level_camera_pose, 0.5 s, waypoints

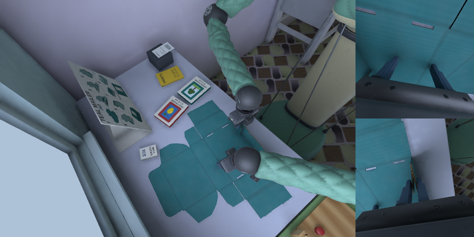R 181 781 389, 0 100 0, 87 0 49, 14. L 116 822 245, -17 94 30, -88 0 -48, 79. Base. Camera 839, -11 87 49, 99 12 0
R545695347500600500587500549014 L529705311483594530412500452079 B500500500

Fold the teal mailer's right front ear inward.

R542690348501600500587500549056 L530710312484594530412500452080
